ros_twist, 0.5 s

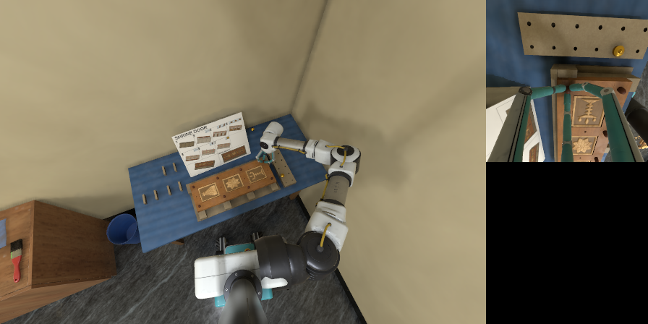R 575 -212 83, -5 9 -99, -97 23 7, 9, tips 0 -9 199, 10 6 199, -10 6 199. Base. Camera 38 -17 1233, 43 -5 -90, -13 -99 0

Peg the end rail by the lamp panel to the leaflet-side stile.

twist: {linear: {x: 0.000, y: 0.000, z: -0.001}, angular: {x: 0.00, y: 0.00, z: 0.00}}
gripper: {position: 0.010}
thumb: {thumb_x: 0.000, thumb_y: -0.024, thumb_z: 0.008}
index: {index_x: 0.038, index_y: 0.019, index_z: 0.015}
middle: {middle_x: -0.038, middle_y: 0.018, middle_z: 0.016}
cmd_vel: {linear: {x: 0.000, y: 0.000}, angular: {z: 0.000}}
